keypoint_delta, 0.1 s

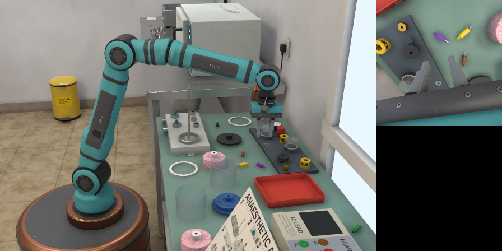R 282 715 1500, -1 100 0, -100 -1 3, 35. Base. Camera 849, 0 41 91, 100 1 0

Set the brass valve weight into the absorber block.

R549527453500499498500500498 B500500500
